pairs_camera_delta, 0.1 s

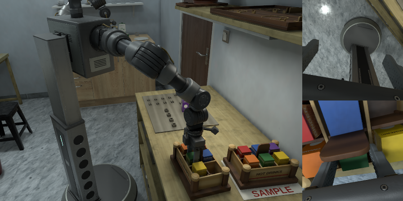R 180 242 968, 3 89 45, 25 43 -87, 53. L -301 -390 1555, 2 89 46, 69 32 -65, 110. Base. Camera 770, -2 -89 -46

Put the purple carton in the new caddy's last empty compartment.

R: position x=-1 y=-18 z=-10 rotation rx=+0.1 ry=+0.0 rz=+0.0 | L: position x=+0 y=+0 z=+0 | base forward=+0 left=+0 turn_left=+0.0
